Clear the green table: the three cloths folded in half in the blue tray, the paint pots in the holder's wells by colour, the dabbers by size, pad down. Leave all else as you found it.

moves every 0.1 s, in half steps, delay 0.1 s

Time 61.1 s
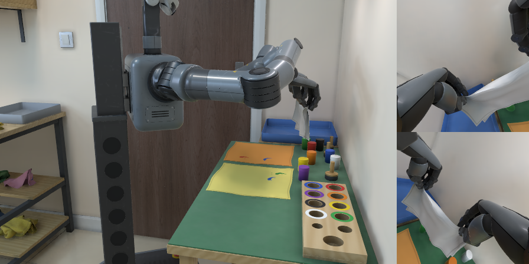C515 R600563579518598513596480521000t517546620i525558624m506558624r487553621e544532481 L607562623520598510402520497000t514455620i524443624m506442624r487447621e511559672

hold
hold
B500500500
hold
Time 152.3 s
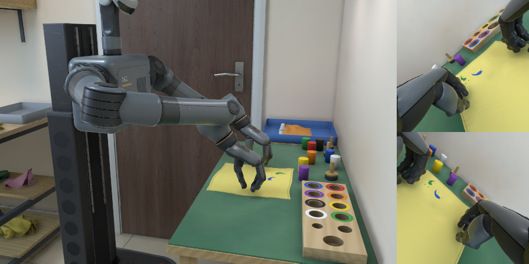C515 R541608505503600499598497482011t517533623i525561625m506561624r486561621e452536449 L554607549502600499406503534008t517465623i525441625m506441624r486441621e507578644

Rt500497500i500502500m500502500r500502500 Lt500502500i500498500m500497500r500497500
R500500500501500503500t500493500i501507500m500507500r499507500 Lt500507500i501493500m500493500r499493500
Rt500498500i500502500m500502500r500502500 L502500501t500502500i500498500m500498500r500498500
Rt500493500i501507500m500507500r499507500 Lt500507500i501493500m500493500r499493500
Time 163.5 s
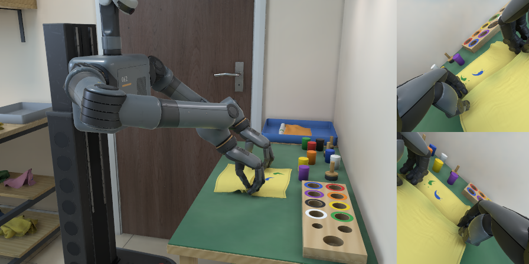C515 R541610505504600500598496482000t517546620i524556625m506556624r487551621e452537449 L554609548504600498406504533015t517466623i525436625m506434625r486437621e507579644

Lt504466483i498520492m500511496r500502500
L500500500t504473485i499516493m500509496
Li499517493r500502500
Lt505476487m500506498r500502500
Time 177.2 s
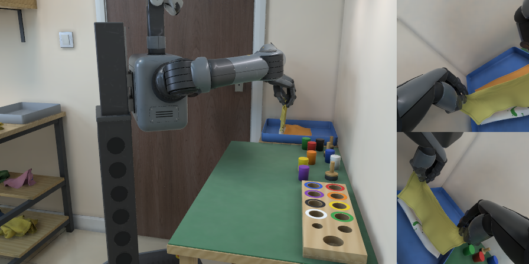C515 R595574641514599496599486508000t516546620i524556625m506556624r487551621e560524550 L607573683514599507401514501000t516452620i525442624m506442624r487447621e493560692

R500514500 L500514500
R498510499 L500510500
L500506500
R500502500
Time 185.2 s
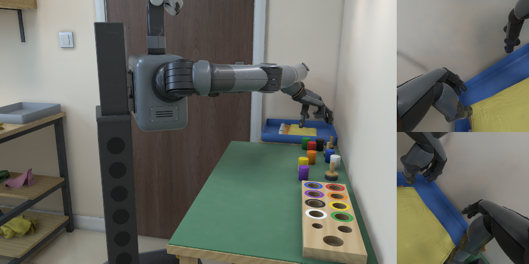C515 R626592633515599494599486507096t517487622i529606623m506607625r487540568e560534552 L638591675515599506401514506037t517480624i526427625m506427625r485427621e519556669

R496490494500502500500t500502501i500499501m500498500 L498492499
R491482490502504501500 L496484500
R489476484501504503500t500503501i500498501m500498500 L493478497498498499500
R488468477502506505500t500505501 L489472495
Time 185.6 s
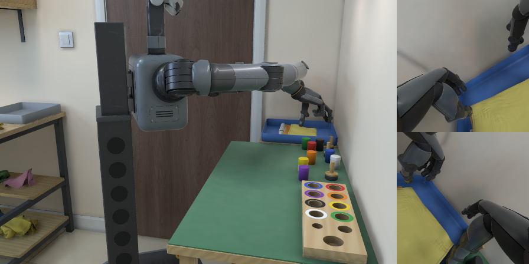C515 R625590631514599494599486505096t517489622i529604624m506605625r487540567e561533550 L638589675515599506401514505037t517480624i526427625m506427625r485427621e518556670

R484466473502508505500t500511503i500497501m500496501r500500498 L483470494497498501500
R484472467502512505500t500503501i500496501m500495500r500501500e509494469 L473474497
R484482462502516505500t500505501i500495501m500496500r500500499 L465482495499496502500e470508533
R485490460502520505500t500517502i499490502m500491500r500500498 L458488496497494501500e462514536
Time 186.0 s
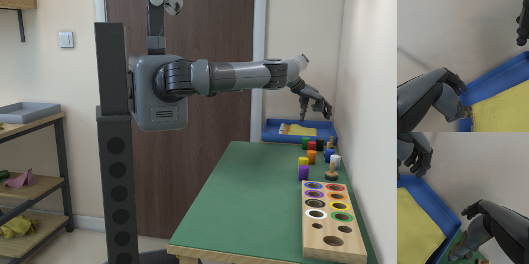C515 R622584625510599495599490497088t517496625i528600625m506601625r487541566e562530543 L633583674514599505401514504037t517480624i526427625m506427625r485427621e515557674

R486496459503520503500t500499499i500498499m500497500r500500501 L452494494497494501500
R486500457503522503500t500498498i500499499m500496500 L450496495497494501500
R489500456502522505500m500496500r500500502 L450498493497494501500
R488502458502522505500t500500499i500497500 L449498492497496501500
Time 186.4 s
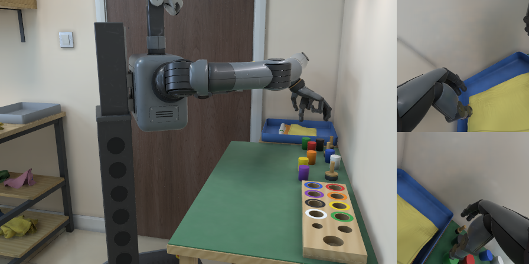C515 R619583616507600496598492481079t517500624i528596625m506596625r487541567e563529537 L623582673514599504401514498037t517480624i526427625m506427625r485427621e507561681

R486502457501522503500t500504500i500496500m500496500 L448498494498496499500
R488502458501522503500t500505500m500496500 L445500495498494499500
R489504460503522503500t500505500i500497500m500495500 L438500496497492501500
R490508463503522503500t500505500i500497500m500495500 L431502498497490501500
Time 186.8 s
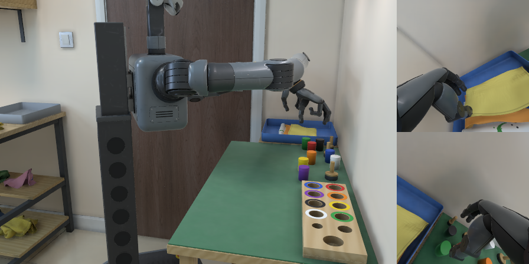C515 R616583606504600497594495465071t517503624i528592625m506590625r487540567e564529531 L611582672515599503401515494037t517480624i526427625m506427625r485427621e497565687

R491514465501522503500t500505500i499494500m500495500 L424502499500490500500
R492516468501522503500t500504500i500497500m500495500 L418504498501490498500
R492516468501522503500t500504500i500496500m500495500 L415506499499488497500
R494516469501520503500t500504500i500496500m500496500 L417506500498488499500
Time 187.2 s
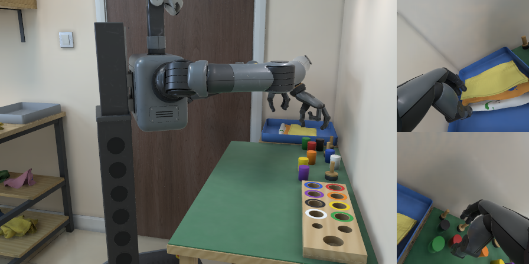C515 R614586600502600498588498452061t517508624i527587625m506584625r487540567e564530527 L596582672516599504402516487037t517480624i526427625m506427625r485427621e483569692

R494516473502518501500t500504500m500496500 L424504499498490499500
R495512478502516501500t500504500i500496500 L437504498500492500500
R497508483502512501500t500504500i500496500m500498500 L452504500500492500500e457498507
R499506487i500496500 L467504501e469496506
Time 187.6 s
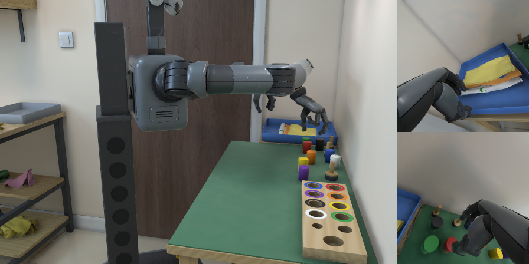C515 R613589594501600500579499439051t517513624i527582625m506579625r487540567e564532525 L579583671517598504404518479037t517480624i526427625m506427625r485427621e468572694

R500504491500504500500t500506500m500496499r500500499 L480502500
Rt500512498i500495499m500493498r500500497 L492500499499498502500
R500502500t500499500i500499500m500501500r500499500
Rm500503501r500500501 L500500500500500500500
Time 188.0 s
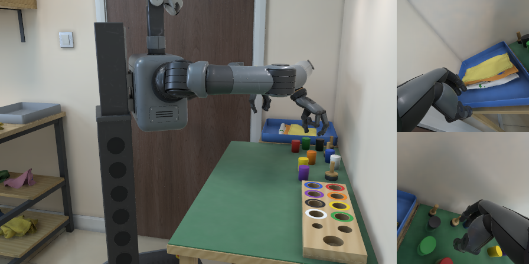C515 R613590592501600500577500437037t517522623i526577625m506574624r487540565e564532523 L575584671517599504404517477037t517480624i526427625m506427625r485427621e463571695

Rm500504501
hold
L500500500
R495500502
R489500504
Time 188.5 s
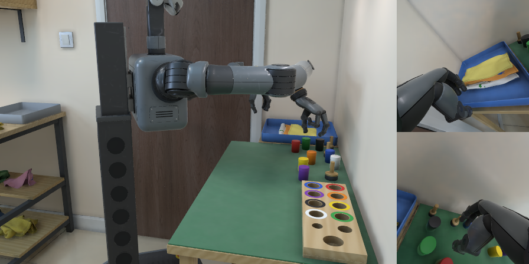C515 R613590592501600500578500437046t517515624i526578625m506578625r487540567e564533523 L575584671517598504404517477037t517480624i526427625m506427625r485427621e463571695

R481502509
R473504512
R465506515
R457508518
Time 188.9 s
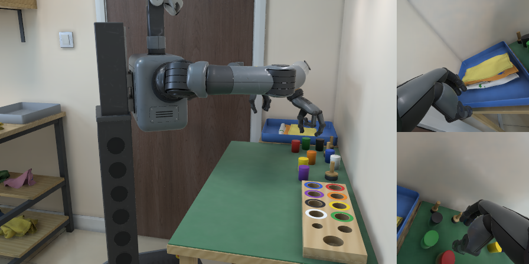C515 R609591594501600500578500437047t517515624i526578625m506578625r487540567e564533524 L575584671517598504404517477037t517480624i526427625m506427625r485427621e463571695

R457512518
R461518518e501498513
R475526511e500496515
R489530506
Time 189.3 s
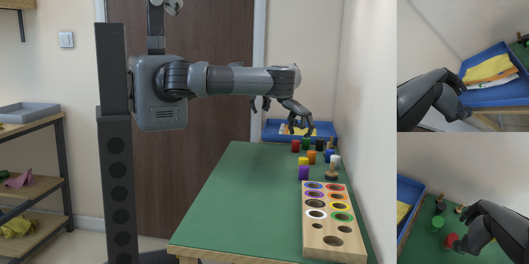C515 R601593597501600500578499437047t517515624i526578625m506578625r487540567e564533526 L575584671517598504404517477037t517480624i526427625m506427625r485427621e463571695

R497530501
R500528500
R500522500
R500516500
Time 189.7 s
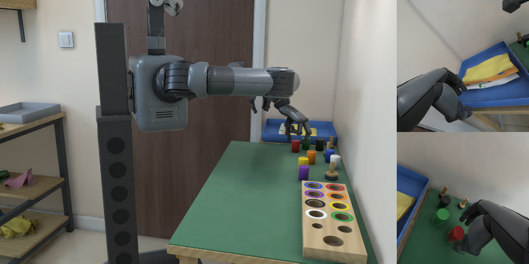C515 R599600598500600500578500437047t517515624i526578625m506578625r487540567e564535528 L575584671517598504404517477037t517480624i526427625m506427625r485427621e463572695

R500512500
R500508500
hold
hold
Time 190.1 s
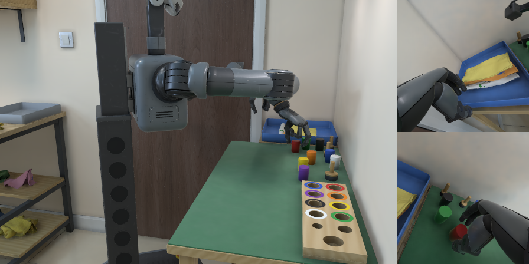C515 R599603598500600500578500437047t517515624i526578625m506578625r487540567e564537528 L575584671517598504404517477037t517480624i526427625m506427625r485427621e463572695

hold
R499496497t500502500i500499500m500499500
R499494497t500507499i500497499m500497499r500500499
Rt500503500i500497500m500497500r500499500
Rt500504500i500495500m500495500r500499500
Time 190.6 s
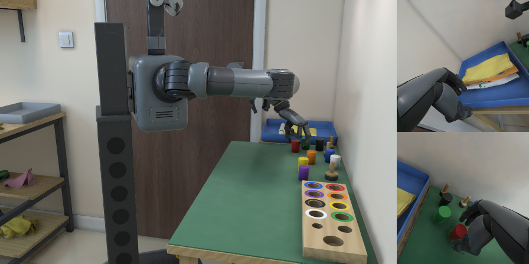C515 R599602598500600500578500437043t517517623i526577625m506577625r487540567e564536528 L575584671517598504404517477037t517480624i526427625m506427625r485427621e463572695

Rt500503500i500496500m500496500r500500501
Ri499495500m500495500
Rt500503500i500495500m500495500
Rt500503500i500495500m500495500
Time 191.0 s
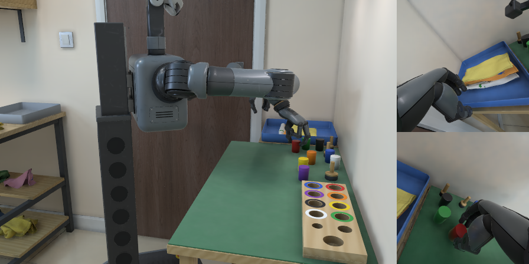C515 R598602598500600500578500437035t517521623i526573625m506573624r487540567e564536528 L575584672517598504404517477037t517480624i526427625m506427625r485427621e463572695

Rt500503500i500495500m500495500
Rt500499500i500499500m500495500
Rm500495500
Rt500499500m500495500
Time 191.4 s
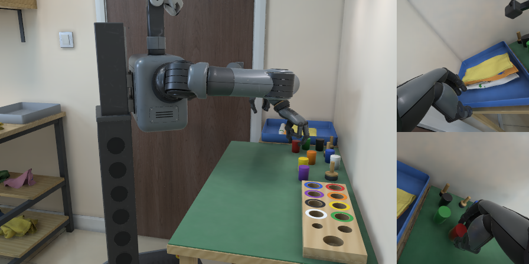C515 R599602598501600500578500437028t517522624i525568625m506566625r487540567e564536528 L575584671517598504404517477037t517480624i526427625m506427625r485427621e463572695

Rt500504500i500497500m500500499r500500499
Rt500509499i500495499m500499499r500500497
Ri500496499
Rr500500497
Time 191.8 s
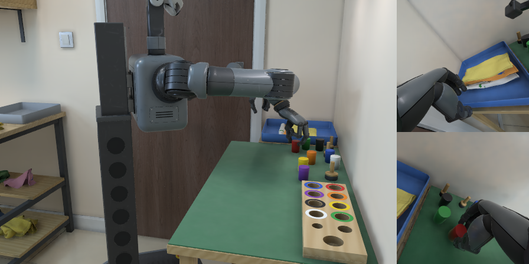C515 R599602598500600500578500437027t517522624i525567625m506564624r487540566e564536528 L575584671517598504404517477037t517480624i526427625m506427625r485427621e463572695

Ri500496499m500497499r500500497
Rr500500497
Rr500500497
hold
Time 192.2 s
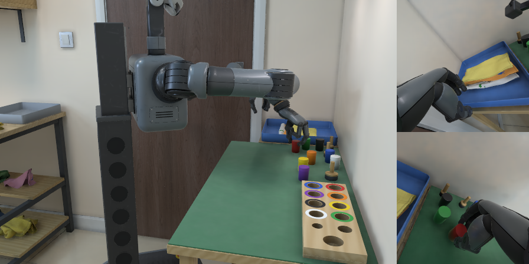C515 R599602598500600500578500437026t516523624i525567625m506564624r487540562e564536528 L575584671517598504404517477037t517480624i526427625m506427625r485427621e463572695

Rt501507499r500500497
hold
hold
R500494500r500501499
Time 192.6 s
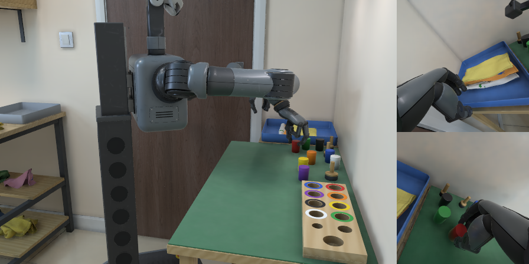C515 R599602598500600500578500437026t517523624i525567625m506564624r487540559e564536528 L575584671517598504404517477037t517480624i526427625m506427625r485427621e463572695

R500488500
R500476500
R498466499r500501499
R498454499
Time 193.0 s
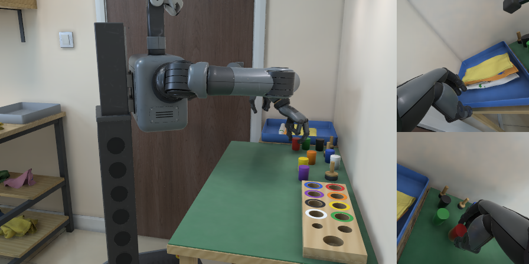C515 R599598598501600500578500437026t517523624i525567625m506564624r487541558e564535527 L575584672517598504404517477037t517480624i526427625m506427625r485427621e463572695

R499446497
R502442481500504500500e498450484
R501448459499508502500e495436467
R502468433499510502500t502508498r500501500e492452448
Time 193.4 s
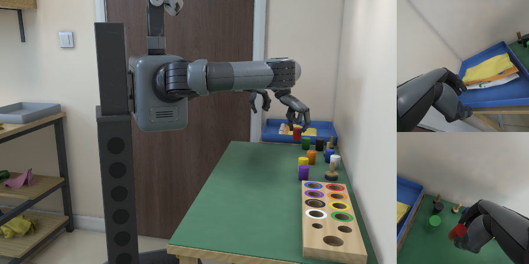C515 R599587595501600500576499435026t517523624i525567625m506564624r487542557e564528525 L575584672517598504404517477037t517480624i526427625m506427625r485427621e463572695

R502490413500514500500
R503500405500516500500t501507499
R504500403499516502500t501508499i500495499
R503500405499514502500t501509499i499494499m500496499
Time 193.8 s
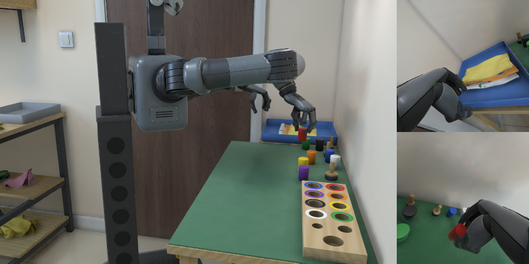C515 R599585577500600500569500428026t517523624i525567625m506564624r486543557e561521512 L575584671517598504404517477037t517480624i526427625m506427625r485427621e463571695

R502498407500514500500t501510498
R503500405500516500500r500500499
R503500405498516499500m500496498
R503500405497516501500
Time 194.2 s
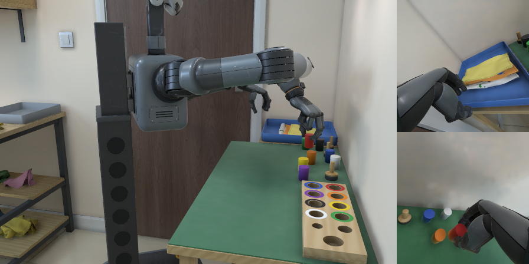C515 R600585559500600501562500421026t517524624i525567625m506564625r486543557e555519495 L575584671517598504404517477037t517480624i526427625m506427625r485427621e463571695

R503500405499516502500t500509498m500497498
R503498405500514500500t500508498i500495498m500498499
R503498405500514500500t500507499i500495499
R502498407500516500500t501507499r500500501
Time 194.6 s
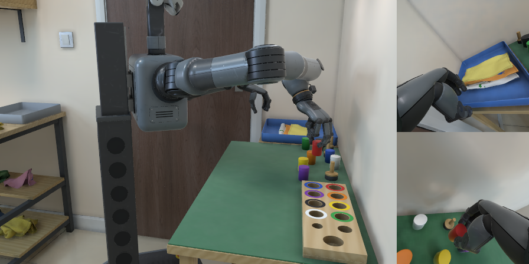C515 R600585535500600500552500414026t517523623i525567625m506564624r486543556e546518482 L575584671517598504404517477037t517480624i526427625m506427625r485427621e463571695

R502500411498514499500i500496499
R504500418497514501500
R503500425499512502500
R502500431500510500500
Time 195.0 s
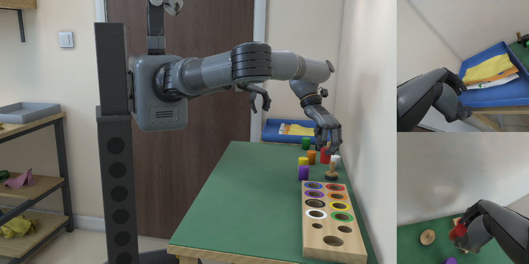C515 R601585516500600500542500409026t517523624i525567625m506564624r486543557e536516473 L575584671517598504404517477037t517480624i526427625m506427625r485427621e463571695

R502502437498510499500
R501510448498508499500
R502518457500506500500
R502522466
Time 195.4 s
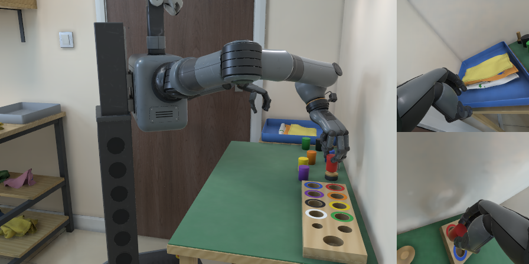C515 R601586504500600500536500407026t517523624i525567625m506564624r486543557e530515468 L575584671517598504404517477037t517480624i526427625m506427625r485427621e463571695

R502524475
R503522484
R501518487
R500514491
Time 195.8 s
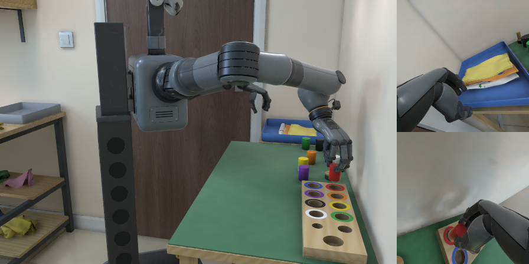C515 R602591499500600500535500406026t517523624i525567625m506564624r486543557e528515467 L575584671517598504404517477037t517480624i526427625m506427625r485427621e463571695

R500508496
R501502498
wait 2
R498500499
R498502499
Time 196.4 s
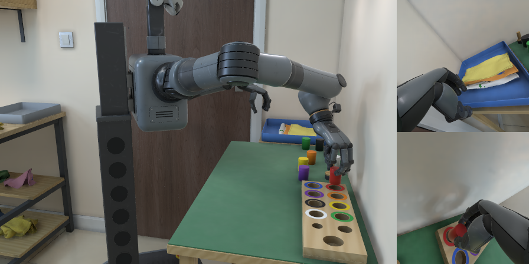C515 R602593498500600500535500406026t517523624i525567625m506564624r486543557e528516467 L575584671517598504404517477037t517480624i526427625m506427625r485427621e463571695

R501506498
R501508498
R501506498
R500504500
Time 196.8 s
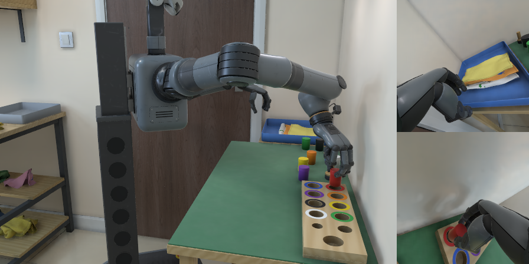C515 R602594497500600500535500406026t517523624i525567625m506564624r486543557e528516467 L575584671517598504404517477037t517480624i526427625m506427625r485427621e463571695

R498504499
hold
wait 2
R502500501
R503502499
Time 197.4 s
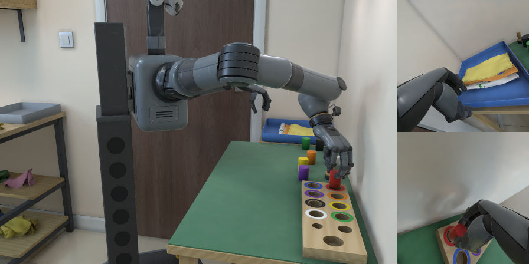C515 R602595497500600500535500406026t517523624i525567625m506564624r486543557e528516467 L575584671517598504404517477037t517480624i526427625m506427625r485427621e463571695

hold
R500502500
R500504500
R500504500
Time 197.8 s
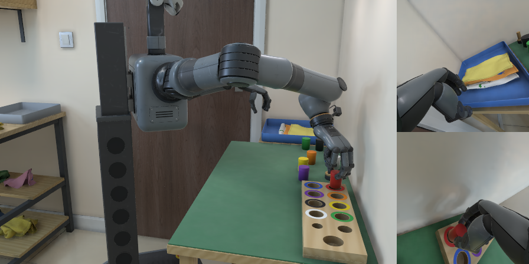C515 R602595497500600500535500406026t517523624i525567625m506564624r486543557e528516467 L575584671517598504404517477037t517480624i526427625m506427625r485427621e463571695

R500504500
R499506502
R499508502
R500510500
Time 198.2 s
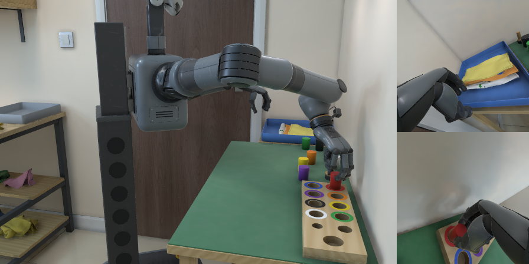C515 R602597497500600500535500406026t517523624i525567625m506564624r486543557e529517467 L575584671517598504404517477037t517480624i526427625m506427625r485427621e463571695

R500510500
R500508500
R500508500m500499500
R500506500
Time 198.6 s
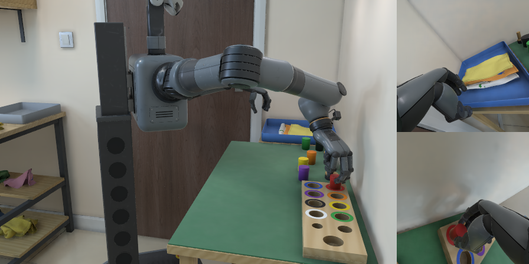C515 R602599497500600500535500406026t517523624i525567625m506564624r486543557e529518467 L575584671517598504404517477037t517480624i526427625m506427625r485427621e463571695

R501504498
R501504498
R498502499
hold
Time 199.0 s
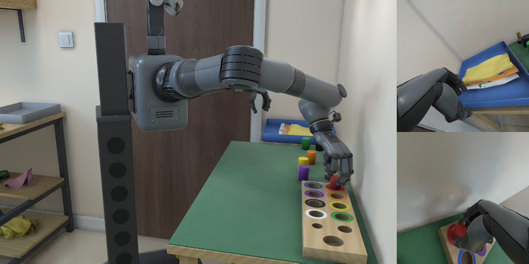C515 R602600497500600500535500406026t517523624i525568625m506565625r486543557e530518467 L575584671517598504404517477037t517480624i526427625m506427625r485427621e463571695

hold
hold
Rt501504500i500498500
Rt500499500i500499500m500499500
Ri500501500m500501500
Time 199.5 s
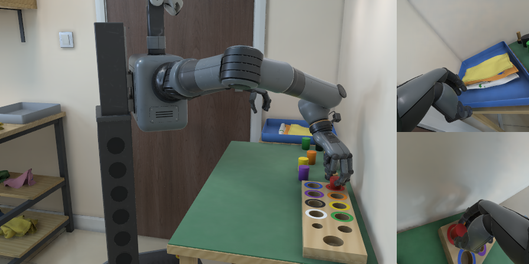C515 R602600497500600500535500406027t517523624i525568625m506565625r486543557e530518467 L575584671517598504404517477037t517480624i526427625m506427625r485427621e463571695

Rt500498500i500502500m500502500
Rt500498500i500503500m500503500
Rt500497500i500503500m500503500
Rt500493500i501508500m500511500r500499503
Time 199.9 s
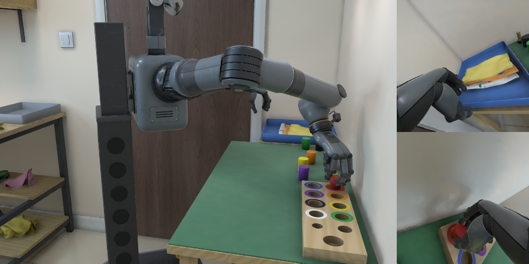C515 R602600497500600500535500406031t517521624i526570625m506567625r486543557e530518467 L575584671517598504404517477037t517480624i526427625m506427625r485427621e463571695

Rt500495500r500498506
Rr500498507
Rr500499505
Rr500499504
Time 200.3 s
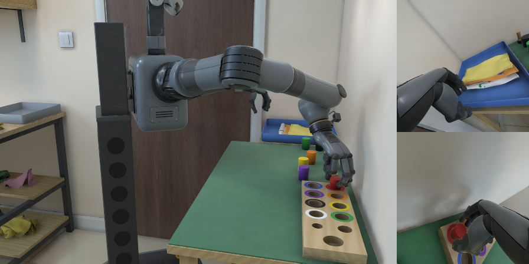C515 R602600497500600500535500406045t517516624i526577625m506577625r487541561e530518467 L575584671517598504404517477037t517480624i526427625m506427625r485427621e463571695

hold
hold
Rt500501500
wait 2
R500494500
